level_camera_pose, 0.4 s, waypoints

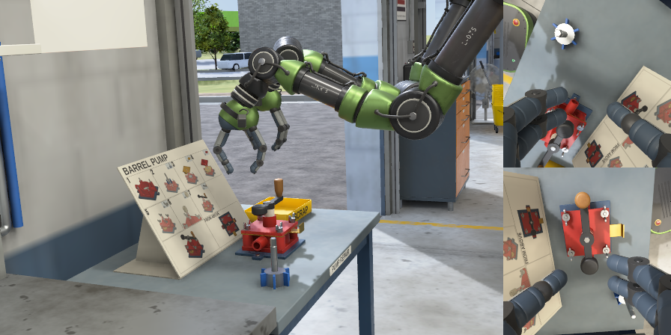R 22 265 1679, 0 100 0, 91 0 -41, 38, tips 0 -28 145, 12 27 147, -12 27 147. L -39 284 1487, 0 100 0, -100 0 -2, 37, tips 0 28 146, 12 -27 147, -12 -27 147. Camera 546, -1 19 98, 100 6 0
R506566670500600500591500459038t500500500i500500500m500500500 L490571622500600500400500498037t500500500i500500500m500500500

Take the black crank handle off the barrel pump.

R505591670500600500591500459039i500501500m500501500 L490592622500600500400500498038
